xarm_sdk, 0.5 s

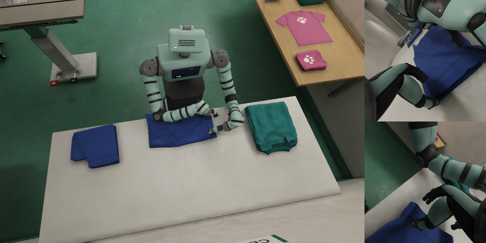R 389 131 46, 0 -7 -100, 4 100 -7, 50, tips 13 8 104, 17 71 105, 4 71 105. L 513 128 47, 0 -7 -100, -3 100 -7, 50, tips 12 -8 104, 17 -71 105, 3 -71 105. Base. Camera 833 -152 1147, -37 7 -93, 18 98 0
right.set_servo_cartesian([389.0, 130.9, 46.4, -175.8, 0.1, 177.8])
right.set_gripper_position(528)
right.move_thumb(12.6, 8.1, 104.4)
right.move_index(17.4, 70.8, 105.4)
right.move_middle(3.8, 70.7, 104.8)
left.set_servo_cartesian([513.0, 127.9, 47.0, -176.1, -0.2, -178.1])
left.set_gripper_position(526)
left.move_thumb(12.3, -8.0, 104.4)
left.move_index(17.4, -70.5, 105.4)
left.move_middle(3.5, -70.5, 105.4)
base.move(0.0, 0.0, 0.0)

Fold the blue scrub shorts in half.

right.set_servo_cartesian([389.1, 130.6, 40.0, -175.9, 0.2, 177.8])
right.move_thumb(12.7, 7.8, 104.4)
right.move_index(17.4, 71.0, 105.4)
right.move_middle(3.8, 70.9, 104.8)
left.set_servo_cartesian([513.0, 127.1, 40.0, -176.2, -0.1, -178.1])
left.set_gripper_position(529)
left.move_thumb(12.4, -8.5, 104.4)
left.move_index(17.4, -70.7, 105.4)
left.move_middle(3.5, -70.7, 105.4)
base.move(-0.1, 0.0, 0.0)
